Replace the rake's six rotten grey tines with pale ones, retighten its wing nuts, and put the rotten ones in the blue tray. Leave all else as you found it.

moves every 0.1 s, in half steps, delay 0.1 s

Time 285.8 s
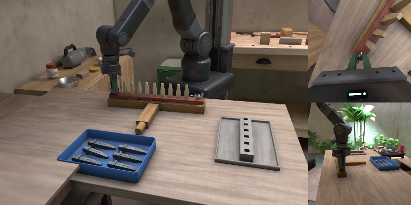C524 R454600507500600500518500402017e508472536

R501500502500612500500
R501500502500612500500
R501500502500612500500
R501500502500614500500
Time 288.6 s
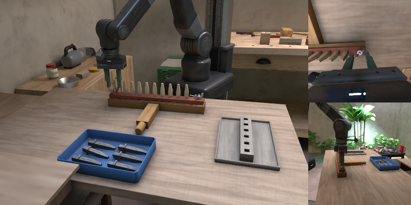C524 R454593507500600500400500501036e512469539

R501498502500384500500
R501500502500384500500
R502500501500384500500
R502500501500384500500
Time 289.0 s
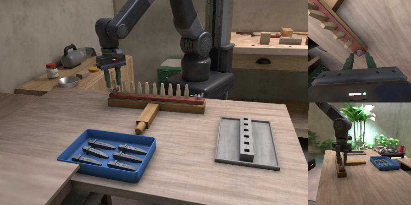C524 R454593508500600500435500424036e512469539

R502498501500384500500
R501498502500386500500
R501498502500386500500
R502498501502384501500
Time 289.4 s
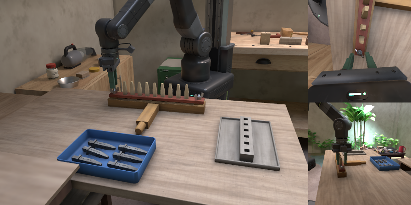C524 R454593508500600500515500401036e511469539

R502498501502384501500
R502500501500384500500
R501500502500384500500
R501498502500384500500
